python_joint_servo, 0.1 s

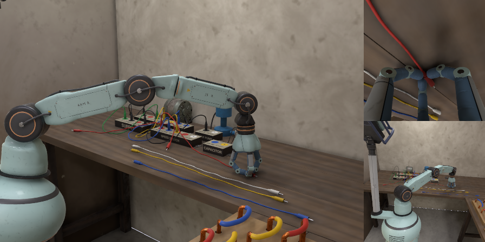R joints 46 61 35 3 73 26, 463 -520 -2, -3 -10 -99, 32 -94 9, 7, tips 0 -11 129, 12 7 131, -10 1 130. Torso joints 134. Base. Camera -681 -1248 560, 72 64 -26, 67 -74 -1
arm.servo_j([0.795, 1.062, 0.616, 0.057, 1.267, 0.448])
arm.gripper.move(0.007)
arm.move_thumb(0.000, -0.011, 0.129)
arm.move_index(0.012, 0.007, 0.131)
arm.move_middle(-0.010, 0.001, 0.130)
torso.move(0.134)
base.move(0.000, 0.000, 0.000)

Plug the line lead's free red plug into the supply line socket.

arm.servo_j([0.795, 1.062, 0.615, 0.056, 1.267, 0.449])
arm.gripper.move(0.000)
arm.move_thumb(0.000, -0.007, 0.126)
arm.move_index(0.000, 0.000, 0.123)
arm.move_middle(0.001, 0.000, 0.123)
